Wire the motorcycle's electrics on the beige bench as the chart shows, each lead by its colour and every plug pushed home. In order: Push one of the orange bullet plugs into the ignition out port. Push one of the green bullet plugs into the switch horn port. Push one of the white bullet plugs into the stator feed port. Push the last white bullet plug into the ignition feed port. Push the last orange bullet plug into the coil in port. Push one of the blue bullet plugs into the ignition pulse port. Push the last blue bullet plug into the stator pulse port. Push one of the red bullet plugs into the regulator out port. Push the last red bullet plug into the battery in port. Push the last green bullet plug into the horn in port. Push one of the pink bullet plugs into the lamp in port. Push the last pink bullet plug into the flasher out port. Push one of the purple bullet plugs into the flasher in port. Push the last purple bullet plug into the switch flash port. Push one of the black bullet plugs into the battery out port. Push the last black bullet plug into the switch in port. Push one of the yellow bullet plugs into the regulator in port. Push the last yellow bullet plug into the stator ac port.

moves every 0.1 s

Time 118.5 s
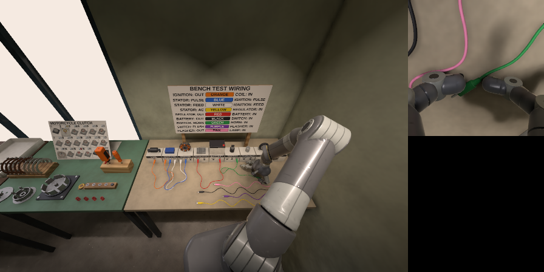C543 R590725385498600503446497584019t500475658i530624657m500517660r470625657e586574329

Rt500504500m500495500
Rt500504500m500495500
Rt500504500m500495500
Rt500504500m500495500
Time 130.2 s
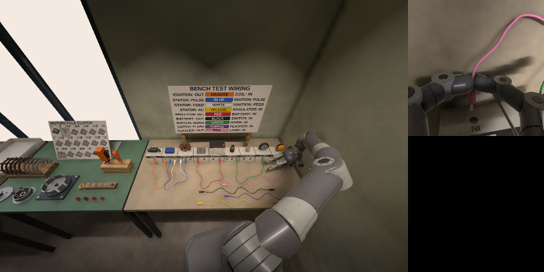C543 R638716400481598496402481503000t500485658i530608669m500506661r470608669e609612321

R499509517500491500500i500498502m500483488r500498501
R500504508500496499500t500512493i500497502m500482488r500497502
R500501503i500496502m500481487r500496502
Rt500511494i500495503m500483489r500493504
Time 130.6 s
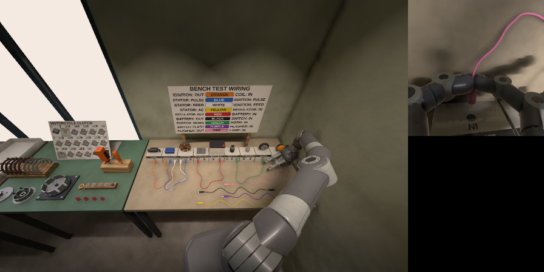C543 R638718405481598494402481494000t500485658i530605671m500506661r470605671e605618327

Rt500509495i500493503m500486492r500492504
Ri500493503r500492504
R500499503
R499498506i500496502m500486491
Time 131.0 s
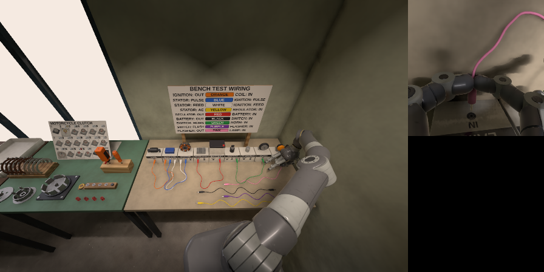C543 R638718405481598495402481494000t500485659i530597675m500506661r470597675e604618328

R499499507
R500500506
R499501506t500510494m500485490r500499500
R499502506t500509495m500486491
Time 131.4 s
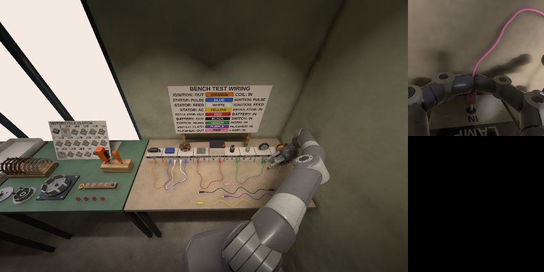C543 R637718409481598495402481494000t500485659i530595676m500506661r470595676e602621331

R500500506503499500500t500510494m500485490
R500496507506497500500t500509495m500486491
R500492507508496501500t500510494m500485490
R499492509508497501500t500512493m500482488
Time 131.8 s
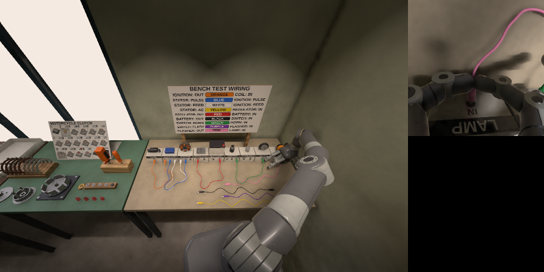C543 R637717411480598502403481489000t500485659i530594676m500506661r470595676e604620329

R499493509506498500500t500514491m500480486
R498495510t500515490m500477484
R498496512t500517488m500475481
R497496513t500519487m500472479
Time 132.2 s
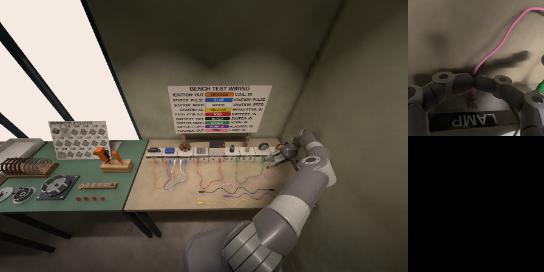C543 R637717412480598504403481488000t500485660i530594676m500506662r470595676e605619328

R498496511
R498496510
hold
hold
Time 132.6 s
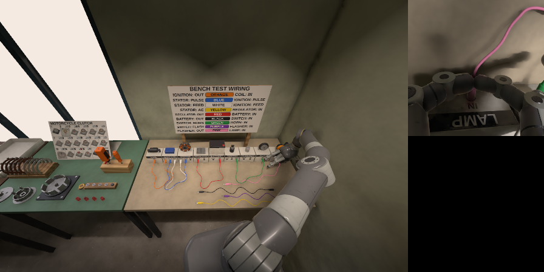C543 R637717413480598504403481488000t500486660i530594676m500506662r470595676e604619329

R499496506t500518487i500501500m500473479r500501500
R499496502t500508492i500509496m500486488r500509496
R500496500t500492497i500520489m500510496r500520489
Rt500481499i500522486m500522498r500522486
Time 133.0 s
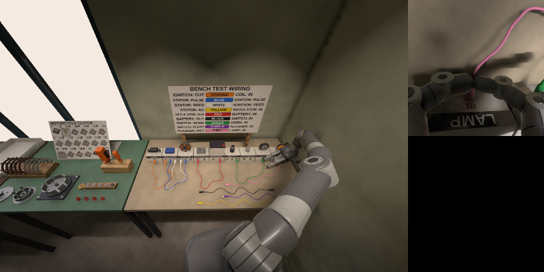C543 R637717412480598505403481487002t500483658i530608670m500508658r470607670e605618326

R501496500t500479501i500520486m500525500r500519487
R502498500t500480502i500513490m500521502r500513490
R502499499t500491501i500508493
R500497498t500497500i500503497m500504500r500504497
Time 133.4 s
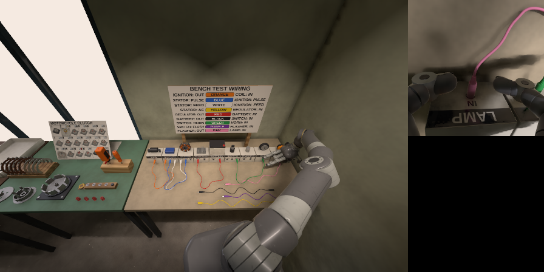C543 R638716412481598505403481487045t500464659i530624658m500532660r470623658e606617326

R500491495m500501500
R498485491500498500500t500501499i500504497
R488479486500495500500t500501499
R476475480499493499500t500501499i500503497e511463474
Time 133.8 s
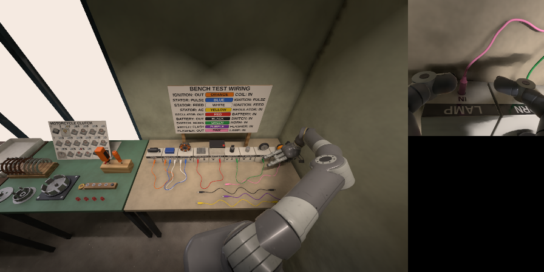C543 R634708407481598504403482482046t500464658i530625657m500533660r470625657e608609320

R463479479499491498500
R452487479499487498500
R446492480499485498500
R445493481499485498500e496472488
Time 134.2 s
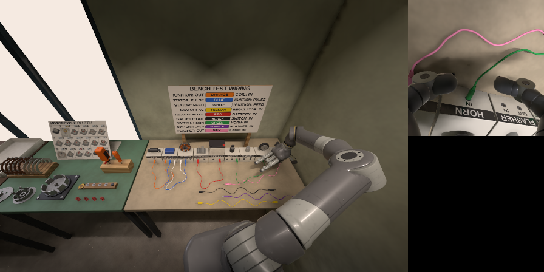C543 R616703398485599501407486466045t500464658i530625656m500533660r470625657e610591310

R445494481499485498500e494476491
R445496481499485498500e491477496
R445498481500484498500e490479499
R445500481500484498500e490482501
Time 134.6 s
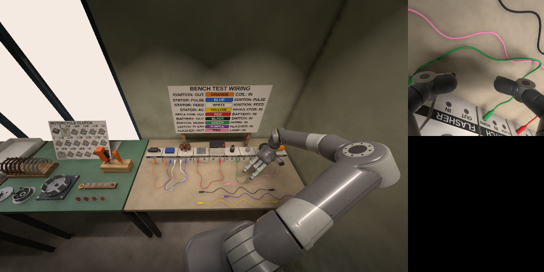C543 R591701390489599498417490444045t500464658i530625656m500533660r470625657e606580308

R445503481500484498500e489485504
R445505481500485498500e488487508
R445506481500485498500e486489511
R446507481501485498500e485491514
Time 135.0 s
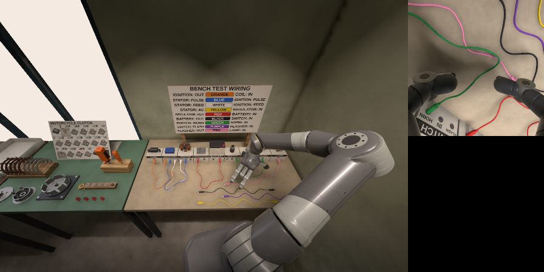C543 R564704380495600497435494424045t500464658i530625656m500533660r470625657e600574311

R448512481501486498500e485496518
R452518482500488499500
R462524486500492499500
R474527491500495500500
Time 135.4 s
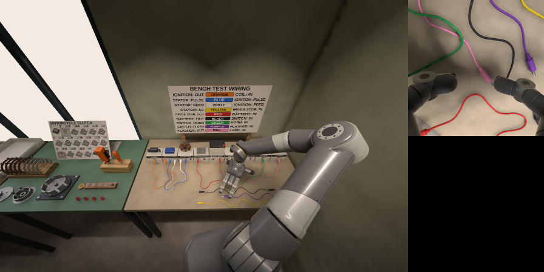C543 R546711374498600497447497415045t500464658i530625656m500533660r470625657e593574321

R485523493500497500500
R492514496500498500500
R495507498
hold
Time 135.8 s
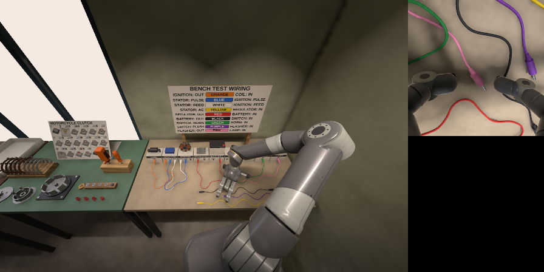C543 R541719372498600497450496413045t500464658i530625656m500533660r470625657e591578327

hold
R501499500
hold
hold
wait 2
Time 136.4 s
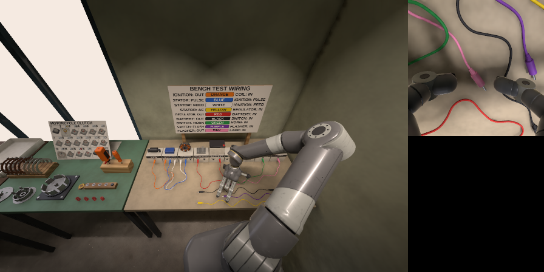C543 R541718372498600497450496413045t500464658i530625656m500533660r470625657e591578327

R501506502t500503500m500495500
R502513503e503512505
R502515503t500503500m500495500
R501512501t500506500m500495500
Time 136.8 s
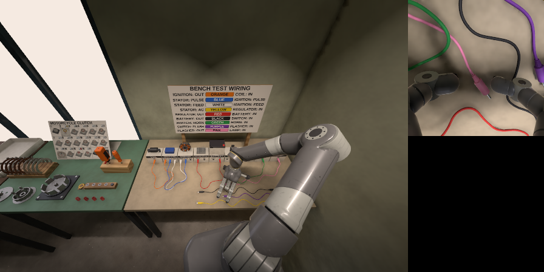C543 R542724373498600496450496413038t500467658i530625656m500528660r470625657e592582328

R500508500m500495500
R500505500501501500500t500505500m500495500
Rt500504500m500495500
R500500500500500500500t500503500m500495500
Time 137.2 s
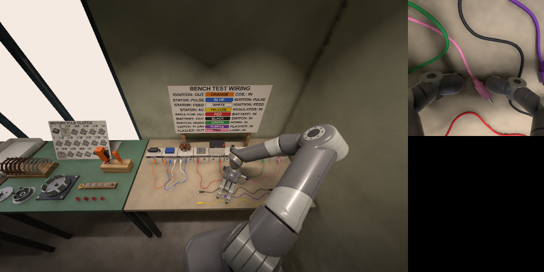C543 R542725373498600497449497414027t500472658i530625656m500522660r470625657e592583330

Rt500503500m500495500
Rt500504500m500495500
Rt500504500m500495500
Rt500504500m500495500
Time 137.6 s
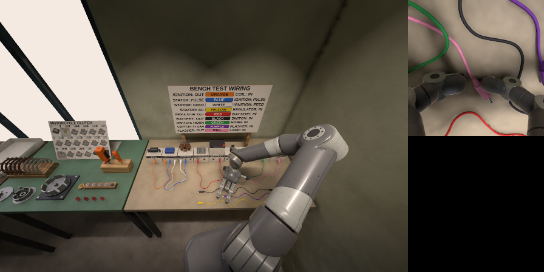C543 R542725373498600497449497414017t500476658i530625656m500516660r470625657e592583330

Rt500504499m500495500
Rt500505499m500495500
Rt500505500m500495500
Rt500504500m500495500
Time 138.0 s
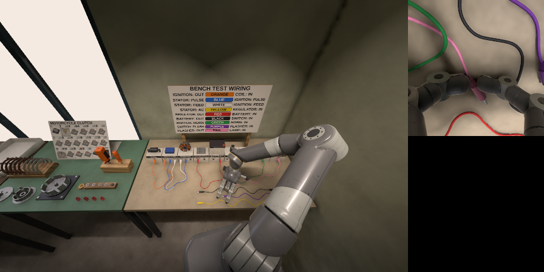C543 R542725373498600497449497414008t500480658i530625656m500511660r470625657e592583330

Rt500499500m500499500
Rt500502498i500497503m500496497r500499501
Rt500503498i500494505m500495497r500497503
Rt500504499i500493506r500495504
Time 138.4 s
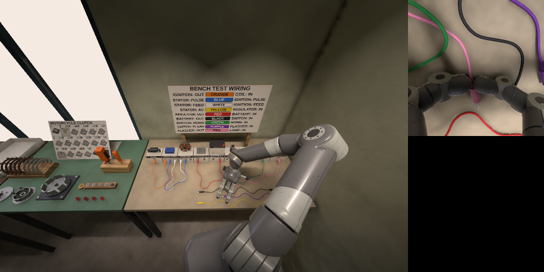C543 R542725373498600497449497414001t500482657i530621660m500507658r470623659e592583330

Ri500494505r500495504
Rt500503499i500493505m500496499r500496504
Rt500503499i500493505m500495498r500493505
Rt500504499i500494504m500494498
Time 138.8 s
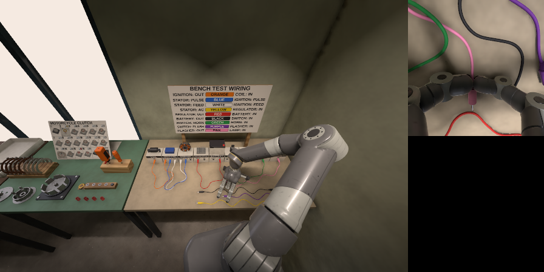C543 R542725373498600497449497414000t500484657i530614666m500506659r470615665e592583330

R500498499t500505499i500493504m500493497r500497502
R500495500t500505498i500494504m500492496r500502499
R500491500t500506498m500491495
R500486500t500506497m500489494
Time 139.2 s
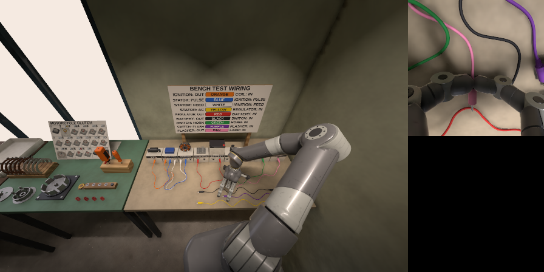C543 R542722373498600497449497414000t500485657i530608669m500506660r470614666e592581328

R505478504500504500500t500507497i500499501m500489493
R511472510500508499500t500508496i500499501m500488492e504486486
R521474516499515499500i500498501m500487492e506490486
R528480521499522499500m500486491r500499500e505494489
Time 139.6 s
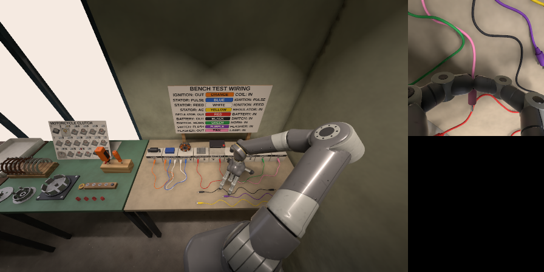C543 R549711378499600497435497424000t500485658i530606671m500506660r470615666e593576323

R532488523499526499500t500509495i500499500m500485490
R534495523499528499500t500510495m500485491r500498501
R534501523499529499500m500484490r500495503
R533507523499528498500t500511494r500493504
